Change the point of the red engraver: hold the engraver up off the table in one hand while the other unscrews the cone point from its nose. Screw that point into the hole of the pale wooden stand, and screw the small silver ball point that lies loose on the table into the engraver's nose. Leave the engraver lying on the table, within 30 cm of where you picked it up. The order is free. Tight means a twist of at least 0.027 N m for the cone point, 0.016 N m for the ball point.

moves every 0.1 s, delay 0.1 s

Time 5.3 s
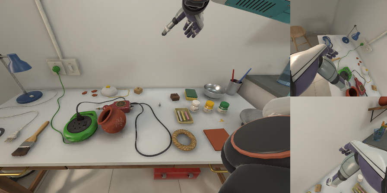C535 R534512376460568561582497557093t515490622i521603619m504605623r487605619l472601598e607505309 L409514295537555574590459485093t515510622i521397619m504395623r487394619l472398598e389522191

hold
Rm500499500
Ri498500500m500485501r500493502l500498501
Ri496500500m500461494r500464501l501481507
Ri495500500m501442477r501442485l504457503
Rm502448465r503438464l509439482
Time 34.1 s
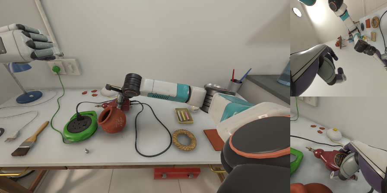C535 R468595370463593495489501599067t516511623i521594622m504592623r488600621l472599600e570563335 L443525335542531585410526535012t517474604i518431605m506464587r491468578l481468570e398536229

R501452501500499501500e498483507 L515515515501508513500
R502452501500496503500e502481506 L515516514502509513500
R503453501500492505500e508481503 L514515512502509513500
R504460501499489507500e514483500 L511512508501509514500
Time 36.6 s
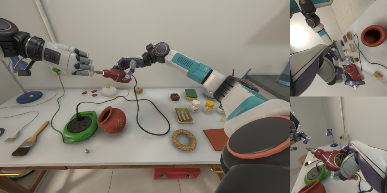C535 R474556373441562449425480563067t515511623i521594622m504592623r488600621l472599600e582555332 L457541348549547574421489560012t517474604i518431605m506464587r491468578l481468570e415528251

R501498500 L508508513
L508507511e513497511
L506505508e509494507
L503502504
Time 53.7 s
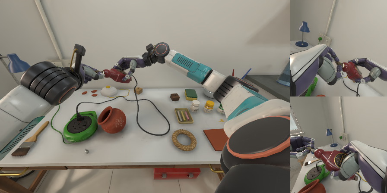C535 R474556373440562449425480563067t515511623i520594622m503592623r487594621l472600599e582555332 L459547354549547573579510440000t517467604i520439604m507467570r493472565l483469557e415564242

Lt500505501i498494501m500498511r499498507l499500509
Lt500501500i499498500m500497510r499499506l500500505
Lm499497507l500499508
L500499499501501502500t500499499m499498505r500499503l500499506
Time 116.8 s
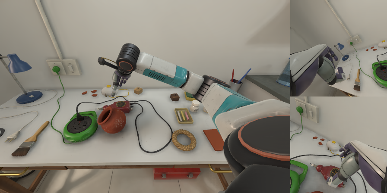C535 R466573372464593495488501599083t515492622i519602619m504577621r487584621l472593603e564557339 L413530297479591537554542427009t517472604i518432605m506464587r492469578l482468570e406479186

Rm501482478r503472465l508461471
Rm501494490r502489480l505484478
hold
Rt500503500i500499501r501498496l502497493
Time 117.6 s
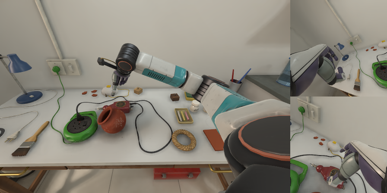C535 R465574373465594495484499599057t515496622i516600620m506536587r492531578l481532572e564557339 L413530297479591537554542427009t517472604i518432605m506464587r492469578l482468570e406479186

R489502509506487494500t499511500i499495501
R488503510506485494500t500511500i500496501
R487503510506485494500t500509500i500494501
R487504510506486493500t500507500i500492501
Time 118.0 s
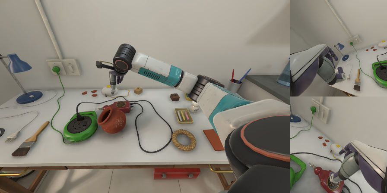C535 R461575377474597497465494594040t515509622i515591622m506536587r492531578l481532571e559557340 L413530297479591537554542427009t517472604i518432605m506464587r492469578l482468570e406479186

R487504510507485493500i500490501
R487503511507485494500t500504500i500489501e489496503
R487503510506485494500t500503500i500488500
R487503510506485494500t500504500i500489500
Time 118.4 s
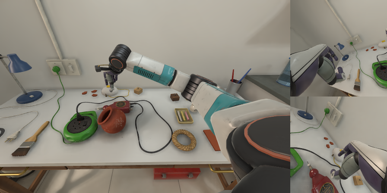C535 R455577381485599501444490582028t515516622i515581623m506536587r492531578l481532571e553556341 L413530297479591537554542427009t517472604i518432605m506464587r492469578l482468570e406479186

R487504510506485494500t500505500i500494500
R487504510507486493500t500506500i500496500
R487504509507486493500t501506500
R487503509507485494500t501502499i501493499m500500499r500500499
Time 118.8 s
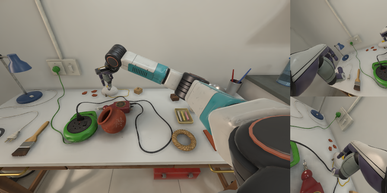C535 R449579386494599508426490567017t515521622i515571623m506536587r492531578l481532571e547555342 L413530297479591537554542427009t517472604i518432605m506464587r492469578l482468570e406479186

R488504510506485494500t501512496i502483497m500499496r500499497l501500497
R488504510506485494500t500502500i500501500m500500499r499500500l501500500
R487504510507485493500m500500501
R487504510507485493500
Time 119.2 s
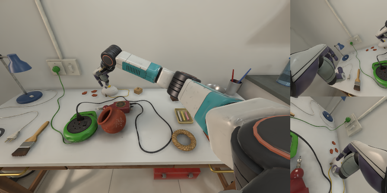C535 R444581391501599517412492547003t516530620i517559622m506536585r492530577l482532569e539554343 L413530297479591537554542427009t517472604i518432605m506464587r492469578l482468570e406479186

R489508510506486494500
R490512511506487494500
R493520512505490496500
R497526512503494498500
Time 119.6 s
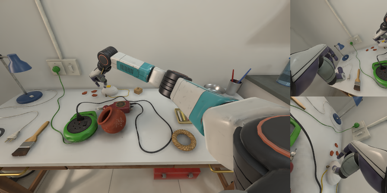C535 R438586397506596528403499524011t515526622i515569623m506536587r491531579l482532570e530554342 L413530297479591537554542427009t517472604i518432605m506464587r492469578l482468570e406479186

R500524509501497499500
R501516505
R501508502
R501502501
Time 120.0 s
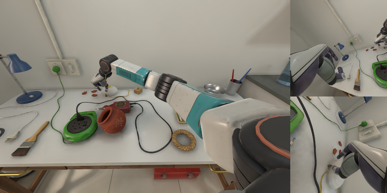C535 R438594400506595530402500520011t515526622i515569623m506536587r491531579l482532570e528556341 L413530297479591537554542427009t517472604i518432605m506464587r492469578l482468570e406479186

hold
hold
R501504501499500500500
R503509503498500500500
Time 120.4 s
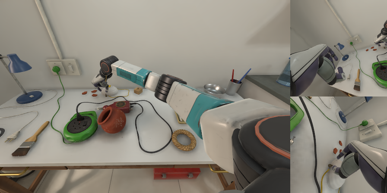C535 R438595401506595530402500520011t515526622i515569623m506536587r491531579l482532570e528556341 L413530297479591537554542427009t517472604i518432605m506464587r492469578l482468570e406479186

R503511504497500500500
R503512504497500501500
R502512503
R501512503
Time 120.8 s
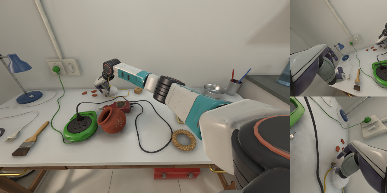C535 R439601402505596526402500520011t515526622i515569623m506536587r491531579l482532570e527558340 L413530297479591537554542427009t517472604i518432605m506464587r492469578l482468570e406479186

R501511503500500500500
R501510502
R501507502
R500505502
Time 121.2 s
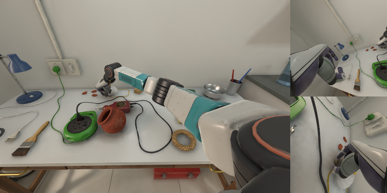C535 R439606403505597526402500520011t515526622i515569623m506536587r491531579l482532570e525559339 L413530297479591537554542427009t517472604i518432605m506464587r492469578l482468570e406479186

hold
hold
hold
hold
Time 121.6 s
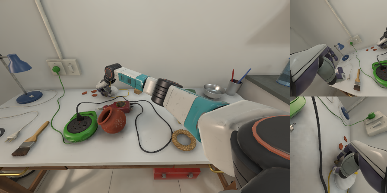C535 R439606404505596526402500520011t515526622i515569623m506536587r491531579l482532570e525560339 L413530297479591537554542427009t517472604i518432605m506464587r492469578l482468570e406479186

hold
Rt500504500i500497500
Rt500505500i500496500
Rt500505500i500495499
Rt500505500i500495499
Rt500504500i500497500
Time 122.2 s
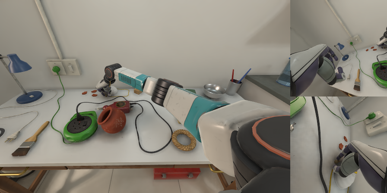C535 R439606404506596526402500520005t515530622i516564622m506536587r491531579l482532570e525560339 L413530297479591537554542427009t517472604i518432605m506464587r492469578l482468570e406479186

Rt500504500i500501500
Rt501505500
Rt500505500i500498500
Rt501505500i501496499
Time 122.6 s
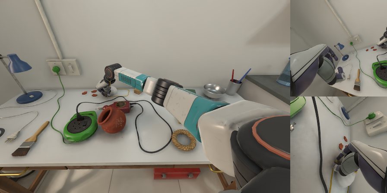C535 R439606404506596526402500520000t515535622i516564622m506536587r491531579l482532570e525560339 L413530297479591537554542427009t517472604i518432605m506464587r492469578l482468570e406479186

Rt500505500i500495499
Rt500505500i500497500
Rt500502499i499506501
Rt501507497i500499500m500500498r500500498l501500499
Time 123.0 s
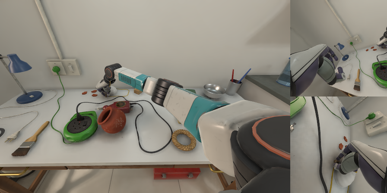C535 R439606404505596526402500520000t514537623i516561622m506536587r491531579l482532570e525560339 L413530297479591537554542427009t517472604i518432605m506464587r492469578l482468570e406479186

Rt502514495i501492498m500498496r501499496l501499497
Rm500498496l502499496
Rm500498496r500499496l502499496
Rm500498496r500499496l502500496
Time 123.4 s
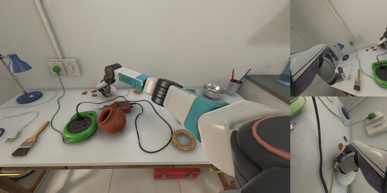C535 R439606404505596526402500520000t515541621i516561622m506536585r492530575l483531567e525560339 L413530297479591537554542427009t517472604i518432605m506464587r492469578l482468570e406479186

Rm500498496r500499496l501499496
Ri501492498m500498496r500499496l501499496
R499499498t501511496m500498496r500499496l501499496
R496497496m501498496r500499496
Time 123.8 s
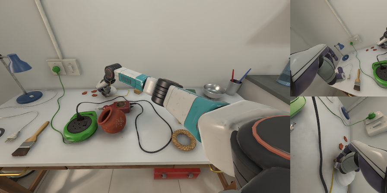C535 R439606404505596526402500520000t515541622i516561622m506535583r492529571l484530562e525560339 L413530297479591537554542427009t517472604i518432605m506464587r492469578l482468570e406479186

R493497494500502500500m501498496r500499496
R490497491500505500500m501499496r500499496l500501499e497497501
R488498490500506500500
R488499490500507500500
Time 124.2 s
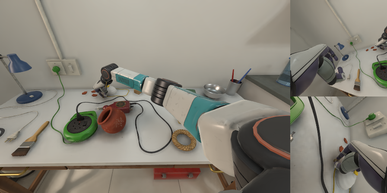C535 R435605400507597525403500526000t515541622i516562622m507535581r492528567l484530558e524559339 L413530297479591537554542427009t517472604i518432605m506464587r492469578l482468570e406479186

R488500489500506500500m500499496r500500497l500501499
R489500491500505500500
R492501493500503500500
R495502495m500499496r500501498
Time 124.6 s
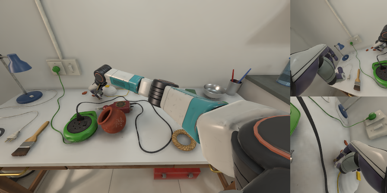C535 R431606397509597524406500533000t515542622i516562622m507535579r492528566l483531557e521560338 L413530297479591537554542427009t517472604i518432605m506464587r492469578l482468570e406479186

R498502497
Ri501491498m500499496r500501498
R500500500m500499496r500501498
hold
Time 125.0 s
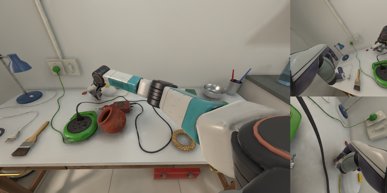C535 R430606396509597525406500533000t515542621i516562622m507534575r492529565l483531557e520560338 L413530297479591537554542427009t517472604i518432605m506464587r492469578l482468570e406479186

Rm500499496
Rt501505498i501495499m500500499r500500499
Rt500499500i500499500m500500502r500499500
R501500500500501500500i500501500
Rt500499500
Rt500499500i500501500
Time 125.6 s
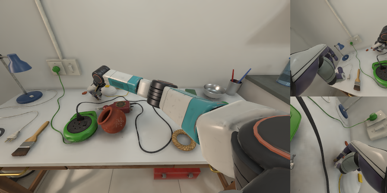C535 R430606396509597524406500534000t515541622i516563622m507534574r493528565l483531557e520560338 L413530297479591537554542427009t517472604i518432605m506464587r492469578l482468570e406479186

Ri500501500r500501500
Rt500495500i500505500
Rt500489500i499509500m500501503r499500503l500500502
Rt500487500r499500503l499500509
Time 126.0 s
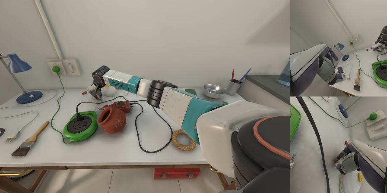C535 R430607396509597524406500534000t515536622i516568622m507534575r493529566l483531557e520560338 L413530297479591537554542427009t517472604i518432605m506464587r492469578l482468570e406479186

Rm500500507r499501509l499500506
Ri500501500m500500506l500501509
Rm500501504r500502506l500501506
Ri500498500m500501503r500502505l500501506
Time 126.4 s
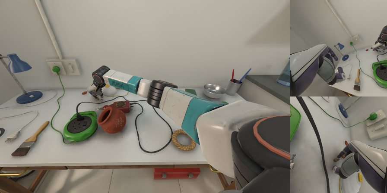C535 R430607396509597524406500534012t515527622i515572622m507535582r492530575l482531567e520560338 L413530297479591537554542427009t517472604i518432605m506464587r492469578l482468570e406479186

Ri500498500m500501503
Ri500497500m499501503
Rm499501503
Rl500501501
hold
R500495499
R500489499500499500500
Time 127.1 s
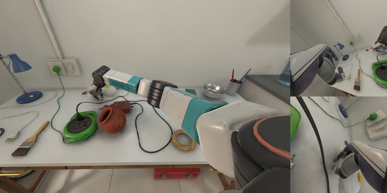C535 R430607396509597524406500534011t515526622i515569623m506536586r492532578l482532570e520560338 L413530297479591537554542427009t517472604i518432605m506464587r492469578l482468570e406479186

R500483500500500501500
R500480500499503501500
R500483500497507502500
R499488500495511504500
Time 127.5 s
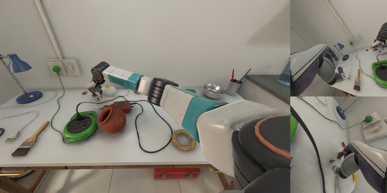C535 R430600396509597524406500535011t515526622i515569623m506536586r492532578l482533570e521558339 L413530297479591537554542427009t517472604i518432605m506464587r492469578l482468570e406479186

R500493500494514504500
R500494500494515504500
R500493500493515505500
R500493500493515505500
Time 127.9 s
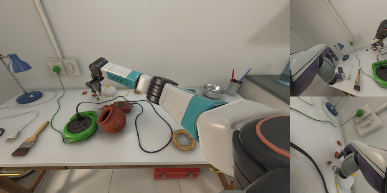C535 R430597395507599514415498553011t515526622i515569623m506536586r492532578l482533570e520557339 L413530297479591537554542427009t517472604i518432605m506464587r492469578l482468570e406479186

R501495500494515504500
R500495500495513503500
R500496500496510503500
R500497500497507502500
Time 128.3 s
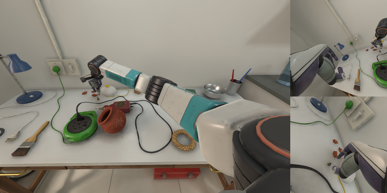C535 R430594395502600503429499570011t515526622i515569623m506536586r492532578l482533570e519557339 L413530297479591537554542427009t517472604i518432605m506464587r492469578l482468570e406479186

hold
R500498500500501501500
hold
R501500500500500500500
